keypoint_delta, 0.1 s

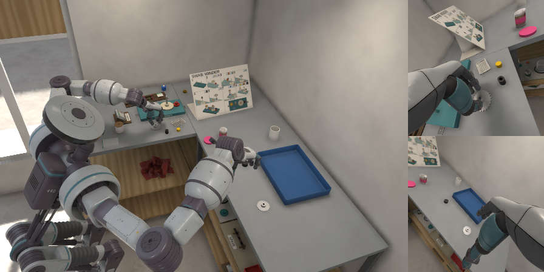R 207 1072 1003, 0 100 0, 78 0 63, 119, tips 21 -14 152, 30 130 154, 6 130 155. L -251 1338 1658, 0 100 0, -74 0 -68, 26, tips 22 -35 153, 34 -81 154, 9 -82 154. Base. Camera 1387, 3 66 75, 100 -4 0

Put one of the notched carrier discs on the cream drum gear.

R500500500 L500516501501499502495499496t499499500i500501500m500500500 B500500500
